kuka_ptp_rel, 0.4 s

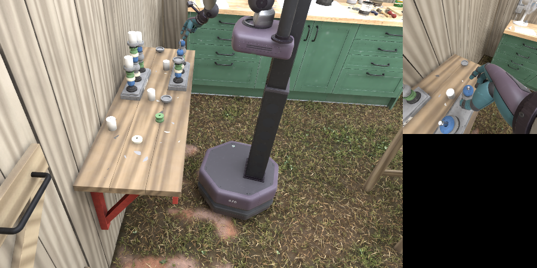R joints -7 52 -31 132 -7 -46 79, 462 -154 1021, 47 23 -85, 44 -90 0, 41, tips 15 8 124, 15 86 125, 6 43 74, -10 41 65, -22 40 58. Torso joints 880. Base. Camera -2 1367 1625, 16 -75 -64, -97 -25 6

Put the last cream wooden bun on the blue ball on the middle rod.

PTP_REL {A1 -12.46, A2 -7.51, A3 -1.20, A4 3.90, A5 2.87, A6 5.26, A7 -3.29}
GRIP(41.8)
SET_ring({ring_x 0.0, ring_y -1.1, ring_z 0.5})
SET_little({little_x 0.2, little_y -0.5, little_z 1.1})
SET_torso({t1 -1.1})
